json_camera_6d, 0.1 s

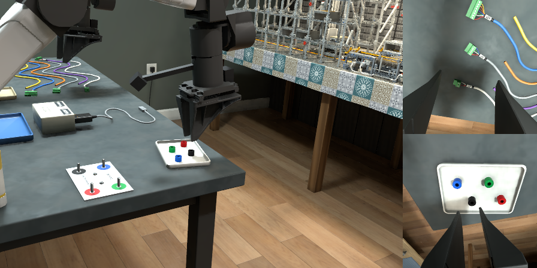R -21 -2 776, 5 91 40, -49 -33 81, 26. L -395 -219 1156, -12 95 27, -50 -30 82, 75. Camera 325, 5 -93 -35
{"right": {"position": [-0.021, -0.002, 0.776], "rotation": [-0.871, 0.238, -0.430, -0.489, -0.328, 0.808], "gripper": 0.026}, "left": {"position": [-0.395, -0.219, 1.156], "rotation": [-0.860, 0.033, -0.509, -0.495, -0.296, 0.817], "gripper": 0.075}}

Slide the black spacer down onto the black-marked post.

{"right": {"position": [-0.023, 0.004, 0.780], "rotation": [-0.871, 0.237, -0.430, -0.488, -0.325, 0.810], "gripper": 0.026}, "left": {"position": [-0.395, -0.219, 1.156], "rotation": [-0.860, 0.033, -0.509, -0.495, -0.296, 0.817], "gripper": 0.075}}
